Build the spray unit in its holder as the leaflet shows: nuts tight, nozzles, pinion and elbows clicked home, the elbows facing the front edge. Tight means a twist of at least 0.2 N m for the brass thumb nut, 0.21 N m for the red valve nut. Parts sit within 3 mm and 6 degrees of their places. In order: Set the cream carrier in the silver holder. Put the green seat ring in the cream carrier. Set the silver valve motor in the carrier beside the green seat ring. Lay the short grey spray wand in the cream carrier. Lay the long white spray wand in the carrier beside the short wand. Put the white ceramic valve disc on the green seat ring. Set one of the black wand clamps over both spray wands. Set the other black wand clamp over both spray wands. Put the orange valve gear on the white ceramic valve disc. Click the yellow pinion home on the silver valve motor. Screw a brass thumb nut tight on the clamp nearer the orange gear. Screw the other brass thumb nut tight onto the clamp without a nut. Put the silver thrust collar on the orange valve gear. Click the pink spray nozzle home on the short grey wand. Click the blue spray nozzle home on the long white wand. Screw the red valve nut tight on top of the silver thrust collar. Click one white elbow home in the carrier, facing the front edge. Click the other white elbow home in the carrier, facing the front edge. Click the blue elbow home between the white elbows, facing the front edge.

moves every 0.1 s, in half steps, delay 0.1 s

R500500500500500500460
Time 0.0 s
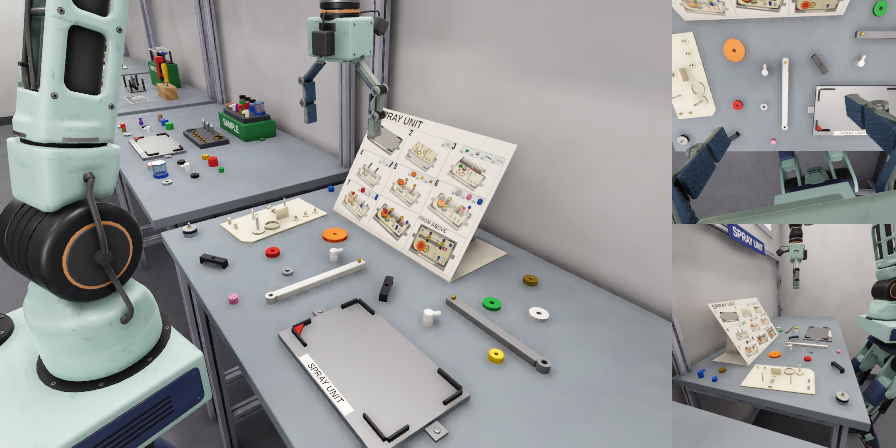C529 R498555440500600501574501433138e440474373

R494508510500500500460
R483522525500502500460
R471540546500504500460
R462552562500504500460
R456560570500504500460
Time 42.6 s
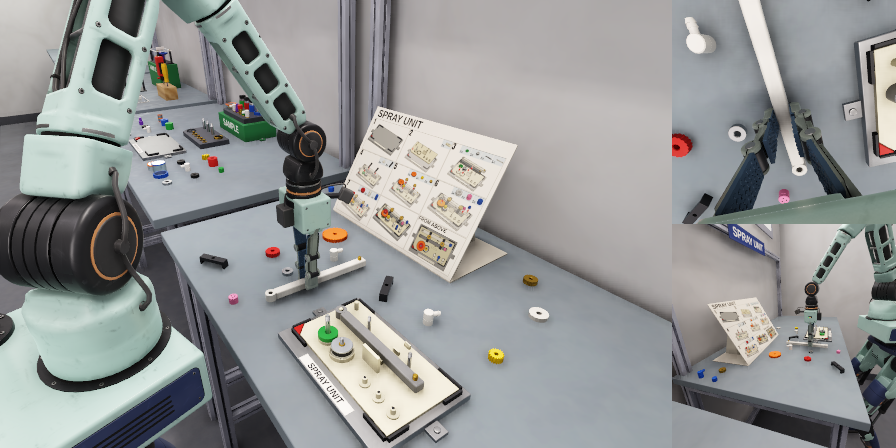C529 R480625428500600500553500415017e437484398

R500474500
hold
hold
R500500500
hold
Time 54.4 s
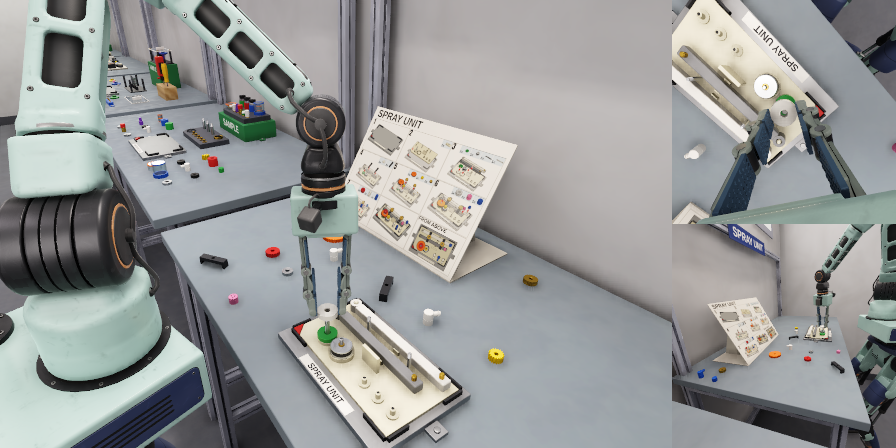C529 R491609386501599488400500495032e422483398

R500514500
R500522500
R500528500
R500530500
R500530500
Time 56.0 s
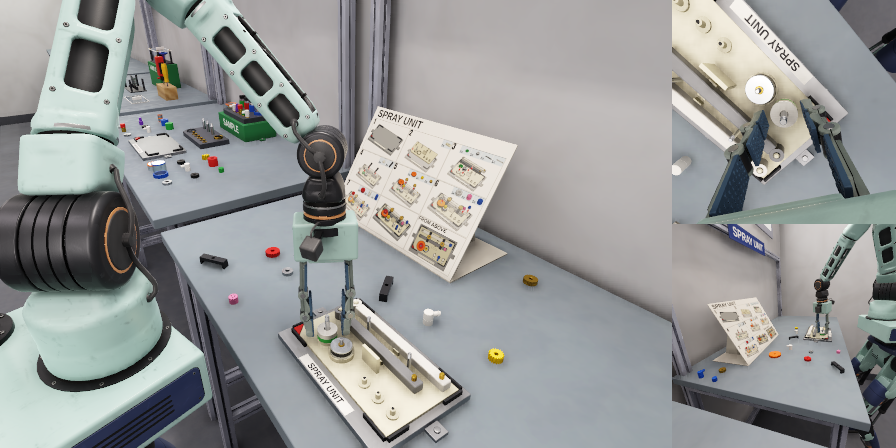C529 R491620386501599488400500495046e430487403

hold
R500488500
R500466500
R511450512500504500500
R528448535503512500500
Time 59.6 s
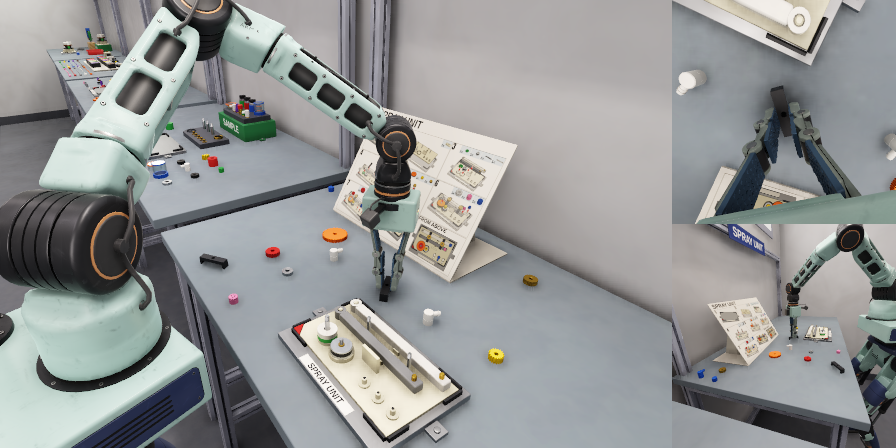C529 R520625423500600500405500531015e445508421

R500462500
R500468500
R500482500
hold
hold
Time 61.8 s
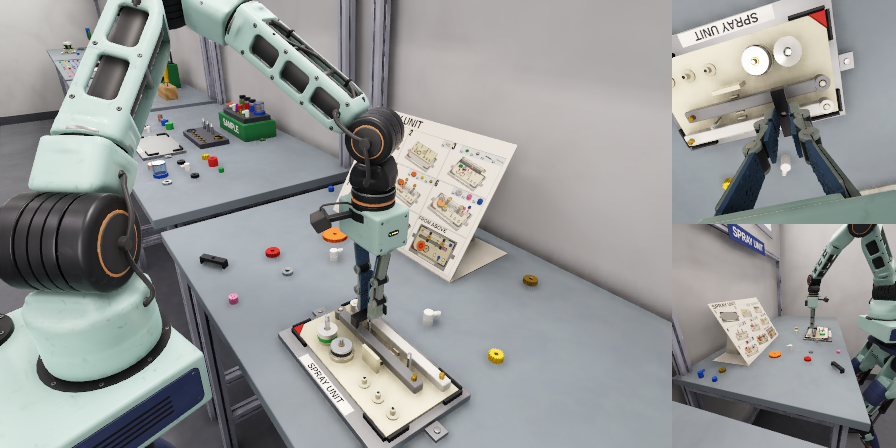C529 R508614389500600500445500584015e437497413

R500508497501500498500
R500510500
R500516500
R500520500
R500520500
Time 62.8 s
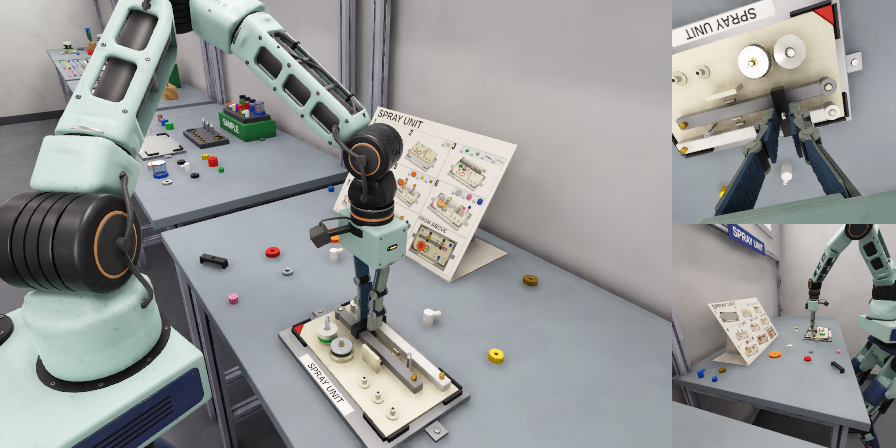C529 R508619389501600500445500584015e440498414

R500506500500500500506
R500504500
hold
R499488502500498500500
R495464503500496500500
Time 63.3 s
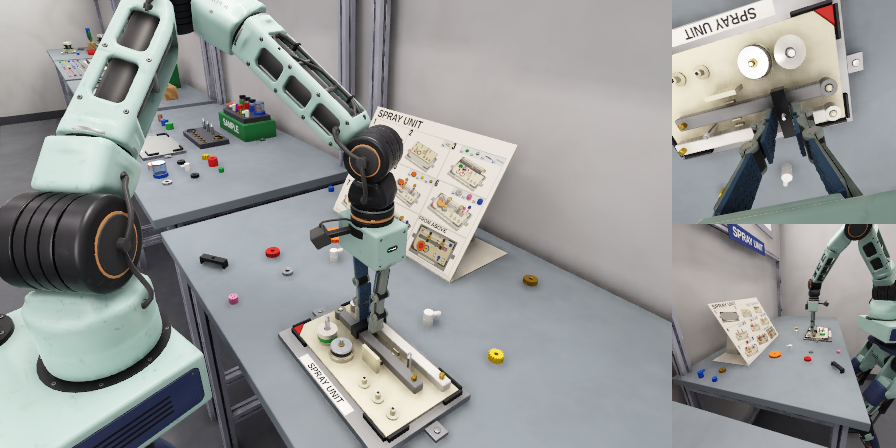C529 R508620389501600500445500584021e440499414

R477452517500482500511
R448460539500460500500
R426476558499442502500
R414490566499432502500
R413498568499430502500
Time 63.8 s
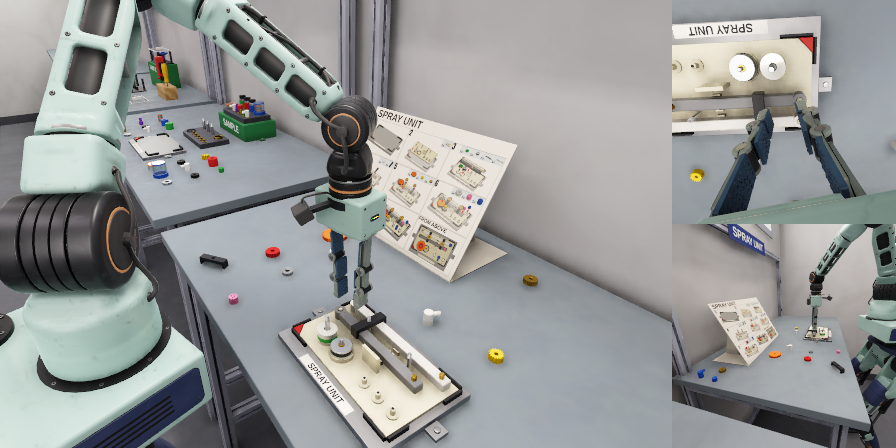C529 R498611397501600500425500566032e426490408

R412500569502428501500e435476462
R412500569502428501500e443478462
R412500569499428502500e453480460
R413500568499430502500e462484462
R413502568502430501500e469488465
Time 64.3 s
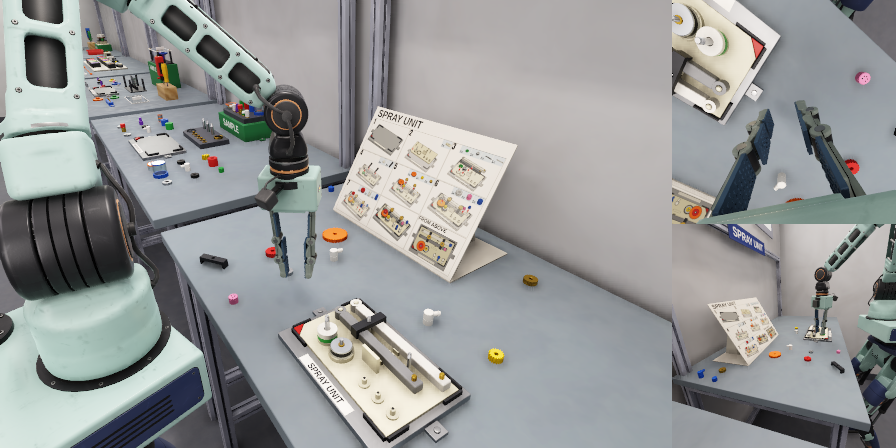C529 R474610415501600500400501504032e408484397

R413500568502430501500
R413500568500430503500
R413500570500430503500
R412500569502428501500
R413500568502430501500
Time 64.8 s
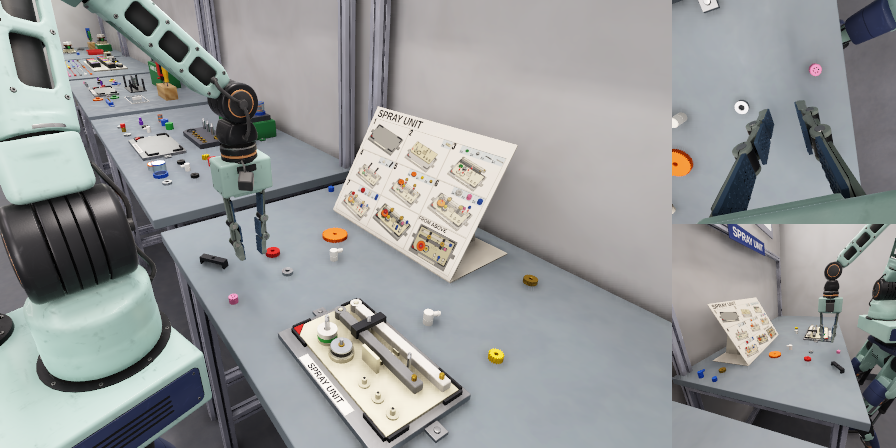C529 R450610434500600499419500441032e400482390

R417502566502432501500
R432510555502448501500
R453522536500472503500
R476522519500488503500
R493512508
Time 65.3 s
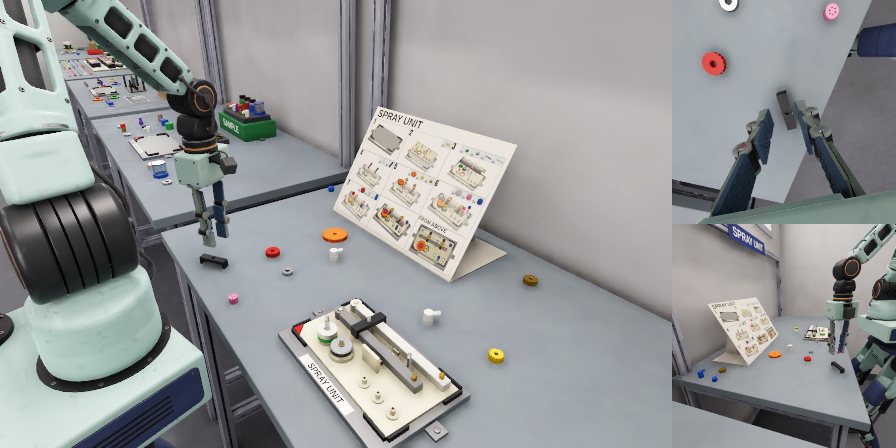C529 R431612449501600500458500409032e396485392

R500502500
hold
hold
R496514502e488510508
R490530502e484516518
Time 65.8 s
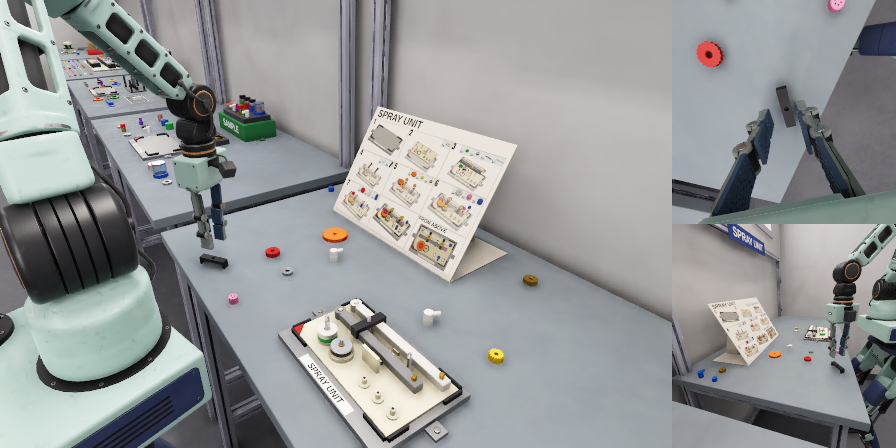C529 R429614450500600500461500408032e396485394

R489540504
R493540502
R494534500
R497526500
R500514500
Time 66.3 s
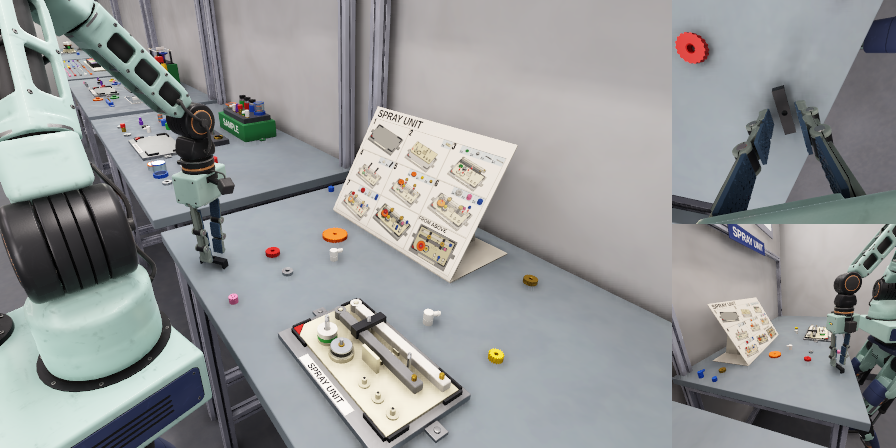C529 R427624451500600500461499408032e393490400

hold
hold
R500498500500500500468
hold
hold
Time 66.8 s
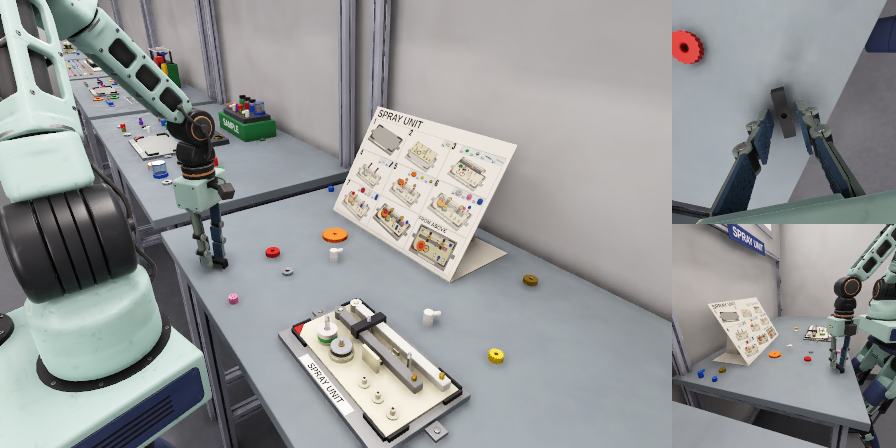C529 R427625451500600500461500408032e393491401

hold
hold
hold
R500498500
R500484500
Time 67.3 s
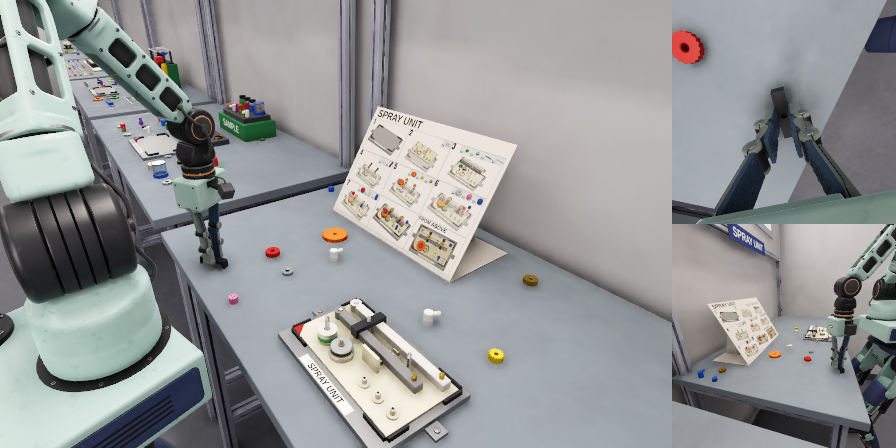C529 R427625451500600500461500408015e393491401

R500468500
R500462500
R500468500
R499482502
R500494500
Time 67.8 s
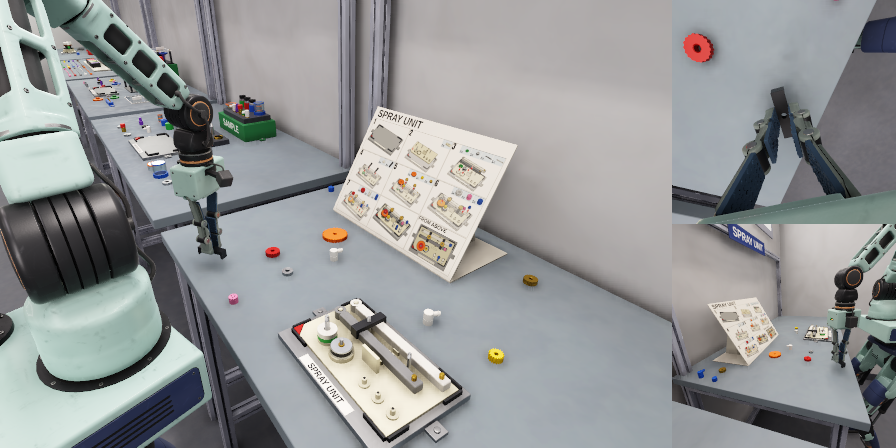C529 R427618451499600500461500408015e394487396

hold
hold
R501478498
R510458495500498500500
R534454479500490500500
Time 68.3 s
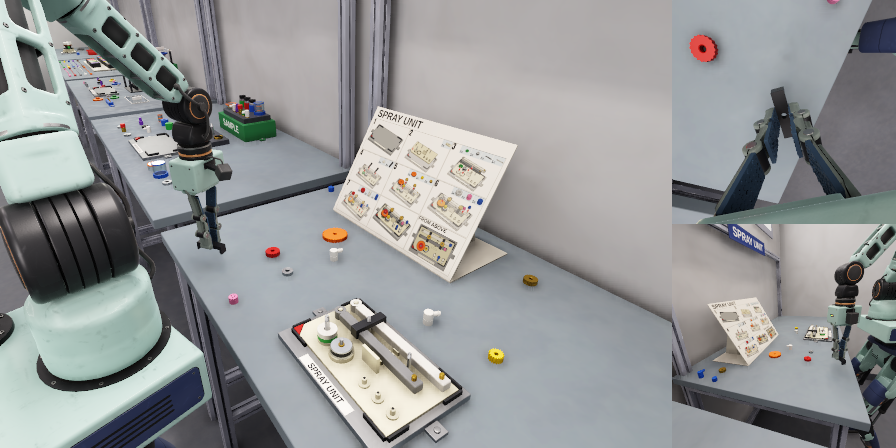C529 R427614451500600500461500408015e394486394

R561466460500484500500
R580482450500480500500
R588496444498476499500
R589502445498476499500e544488495
R588504444498476499500e542492497
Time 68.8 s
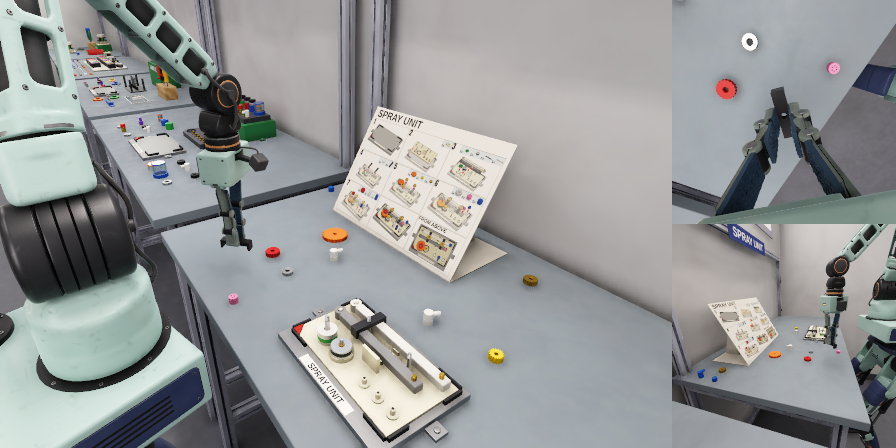C529 R446608439500600500478500402015e406479387

R586502442498476499500e545492497
R586502442500478500500e546494495
R586502440500478500500
R583502437498476499500
R580502434498474499500
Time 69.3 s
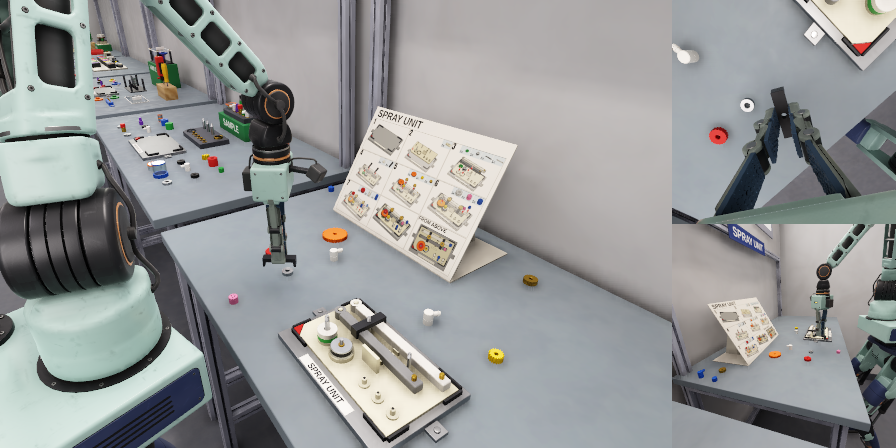C529 R470609423499600501499501400015e419477385

R580502431498476499500
R577502429498476499500
R575502428498476499500
R572502425500476500500
R571502424500476500500e543504500
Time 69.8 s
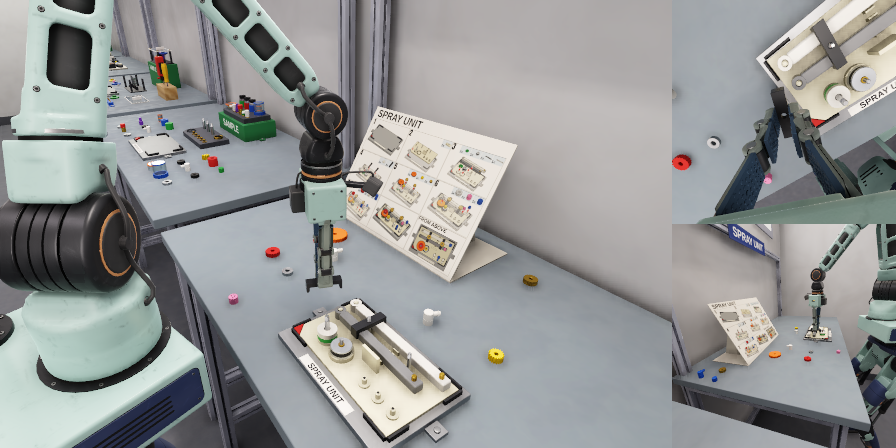C529 R491609404499600500522500402015e432476384

R569502422498476499500
R566502420498476499500
R566502420498476499500
R566502420501476498500
R564506423500478500500
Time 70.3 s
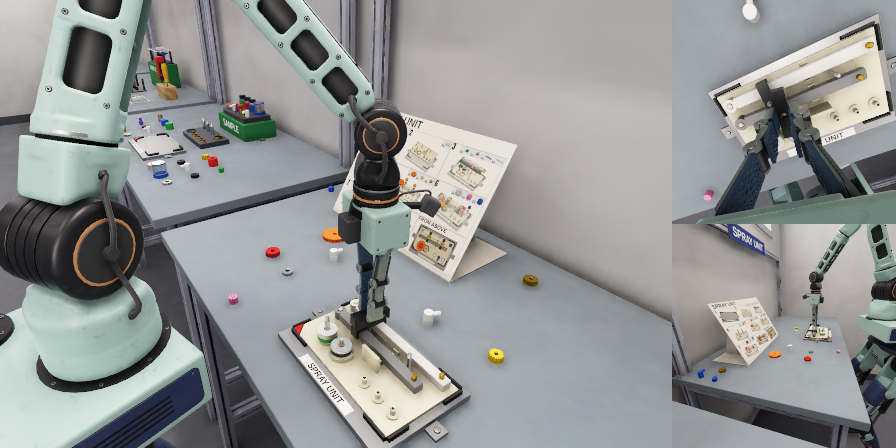C529 R510610382499600500544500410015e445478382

R558508429498480499500
R545516451498486499500
R526522472
R512516489
hold
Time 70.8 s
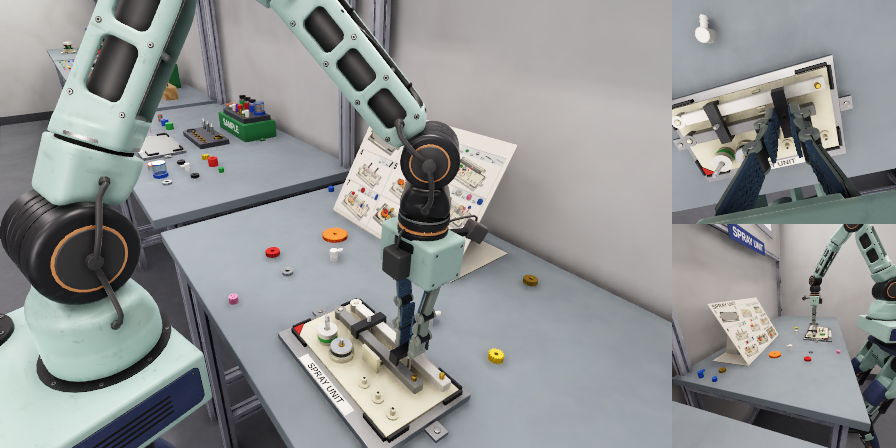C529 R522613368499600500554500416015e459483380

R498500499
hold
hold
R499502502501500498500
hold
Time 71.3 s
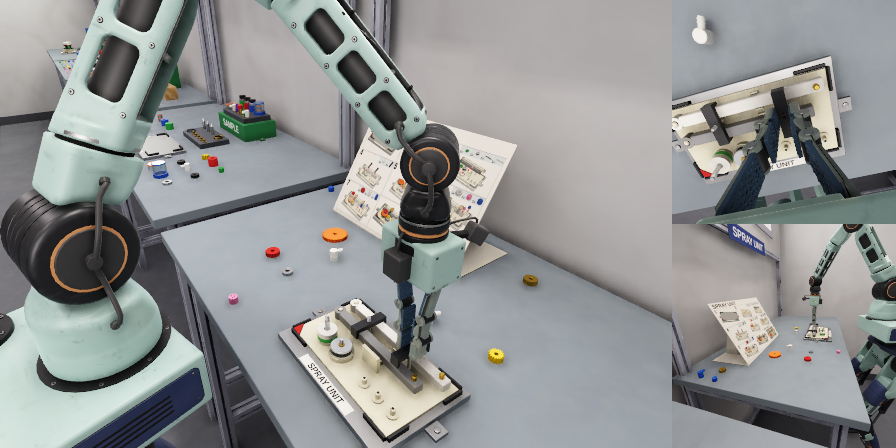C529 R522614368500600500554500416015e460483381

R499506502
R502512501
R500518500e511510512
R500520500
R500518500
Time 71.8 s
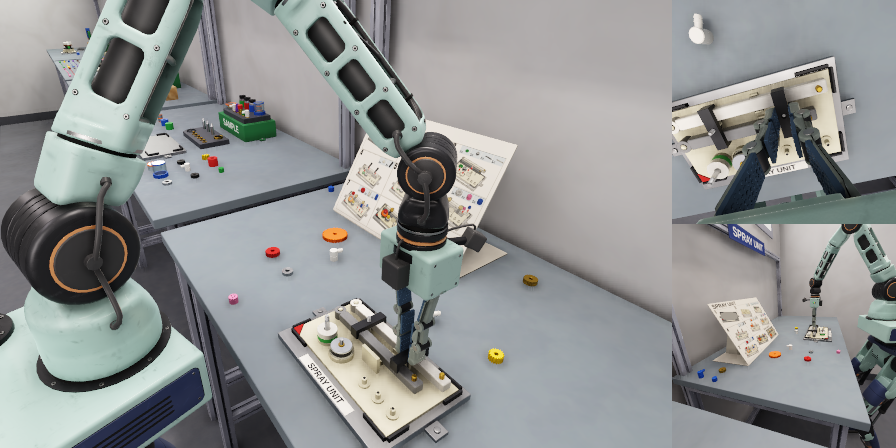C529 R522617368500600500554500416015e461484381

R500516500
hold
hold
R500504500500498500510
R500504500500498500506
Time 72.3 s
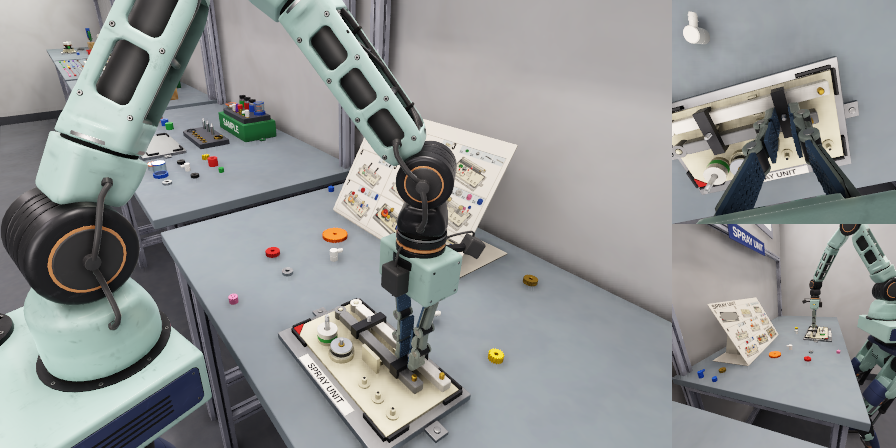C529 R522619368500600500554500416015e463485382

R500504500500500500500
hold
R500498500
R500480503
R498458511500502500540
R490454539500502500540
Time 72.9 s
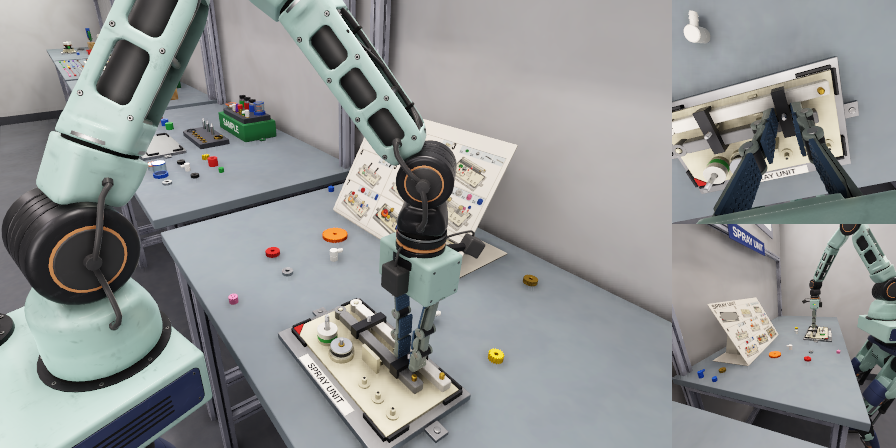C529 R522618368500600500555500416021e462484382

R484464571500504500540
R482484592500506500540
R479496601500508500537
R477502601499508502500
R475504603500506500500e474514546
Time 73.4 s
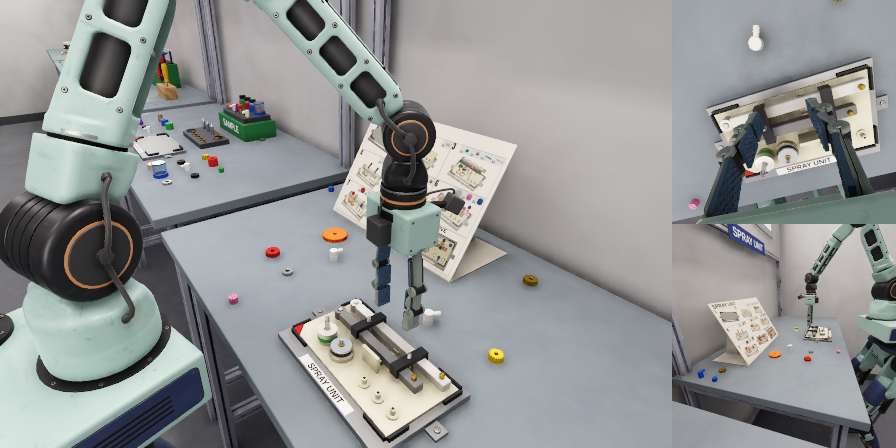C529 R518610387501600500551500414066e451482386

R478504602500506500500
R478502602500508500500
R478502602502508501500
R478502602503506500500
R478502602501506498500
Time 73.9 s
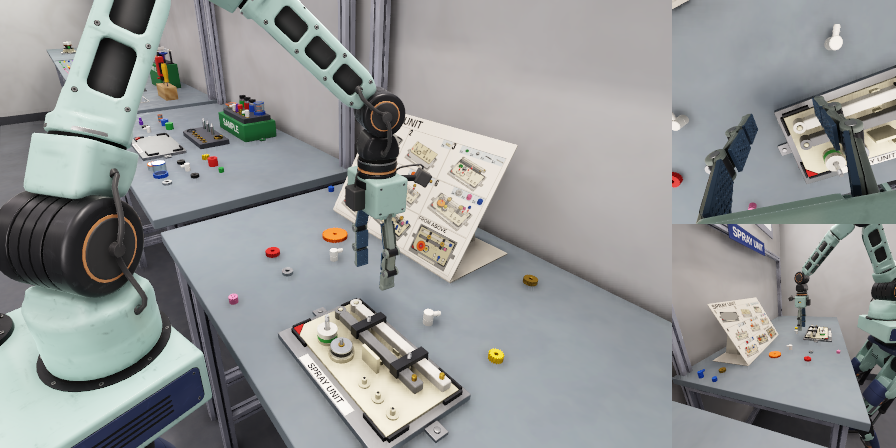C529 R511611415500600499545499410075e444486398

R478502602500506500500
R477502604502506501500
R478502602503506500500e481532544
R478502602501508498500
R477502604500508500500
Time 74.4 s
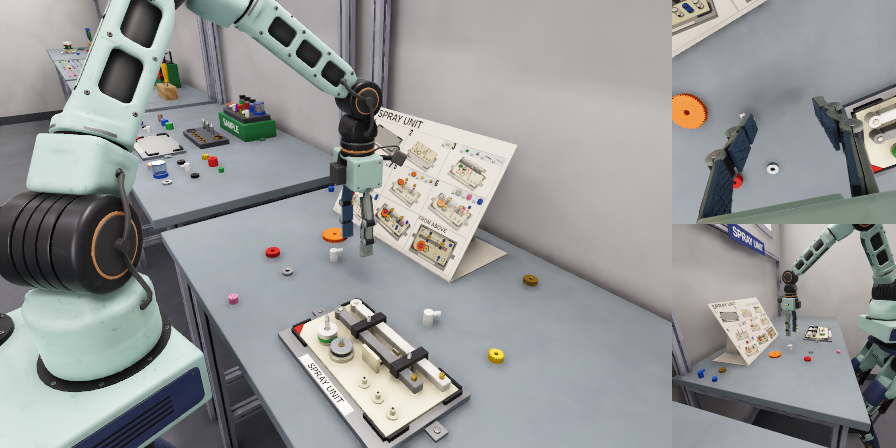C529 R506612440500600500540500408076e439493410

R478502602500506500500
R479502601503506500500
R478506597503506500500
R479510592501506498500
R485518566
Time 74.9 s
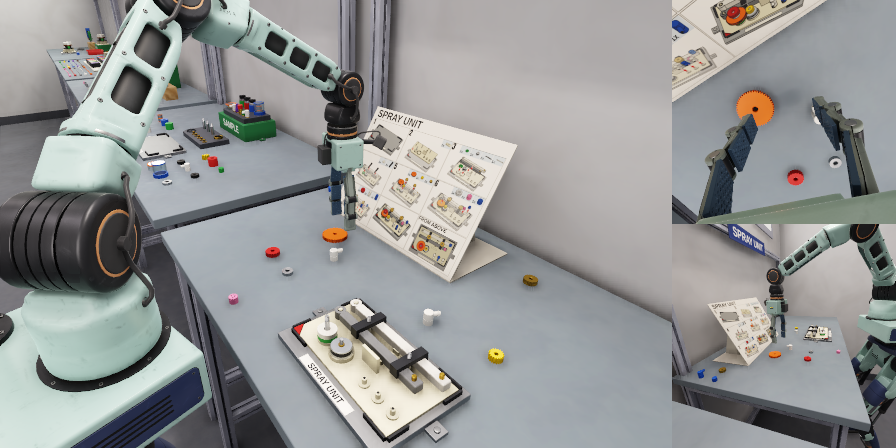C529 R499612471500600500533500405075e436505421

R492522538
R498516514
hold
R500500500502500501500
R500498500
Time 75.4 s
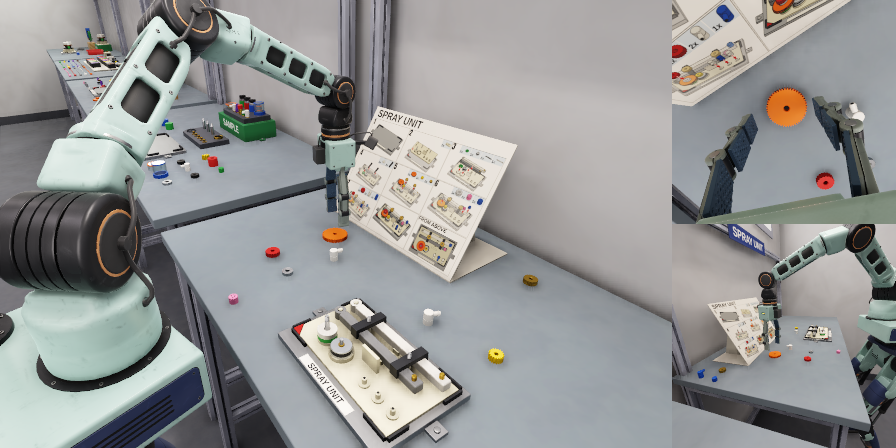C529 R496616481501600500531499405075e436512426

hold
R498502499
R495514496
R493528496
R493540496
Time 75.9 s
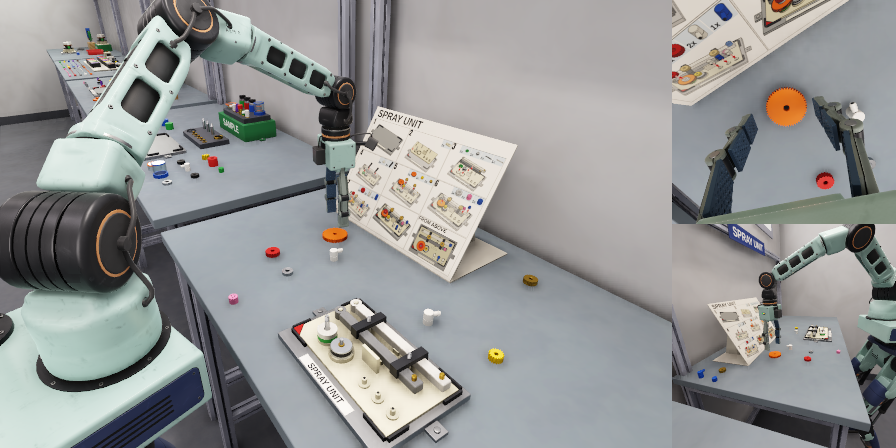C529 R496617481500600500531500405075e437512426

R494540495e494516510
R497534495
R498526499
R500514500
hold
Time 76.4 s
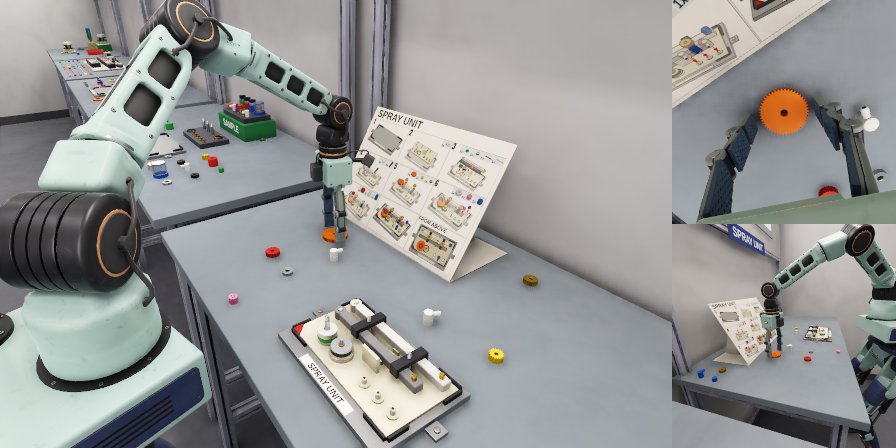C529 R494627480500600500531500405076e436515428

R500500500
R500500500500500500460
R500500500500500500460
R500500500500500500460
R500500500500500500460
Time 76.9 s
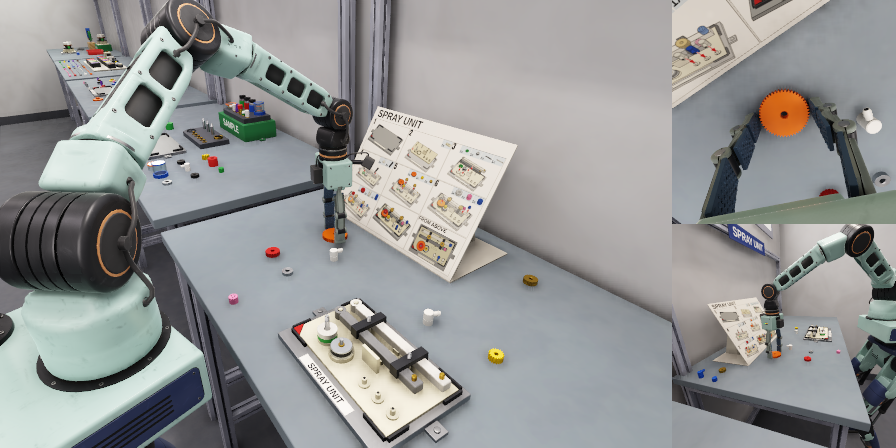C529 R494627480500600500531500405061e436516428

R500500500500500500490
R500500500500500500490
R500498500500500500490
R500482500
R500466500
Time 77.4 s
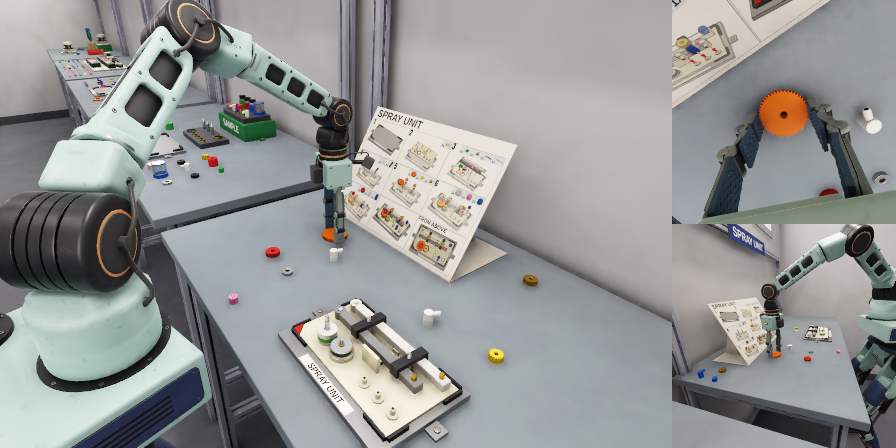C529 R494627480500600500531500405058e436516428

R500462500
R500468500
R500482500
hold
hold
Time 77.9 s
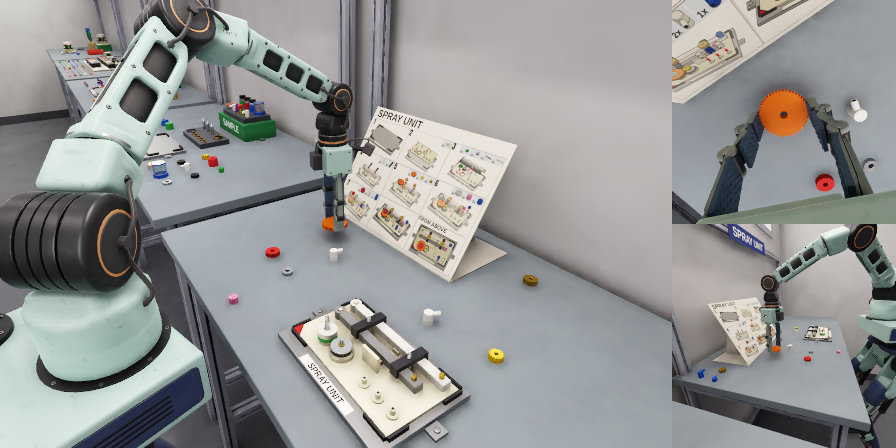C529 R494619480500600500531500405058e435512426

hold
R500476497
R499454489500502500500
R498450459500504500500
R497462426500506500500
R495476404500508500500
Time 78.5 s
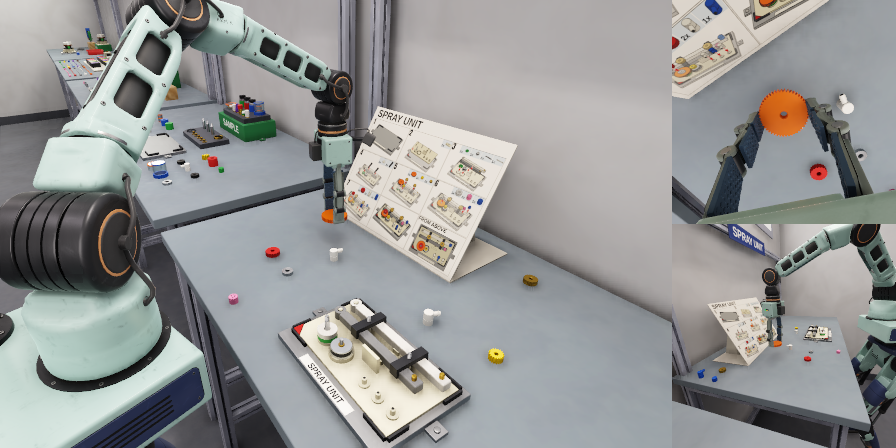C529 R494612476500600500530500405058e434506422

R495488395499508502500e481448455
R495494393499508502500
R495496393497510500500
R496496391497510500500
R496496394499508502500
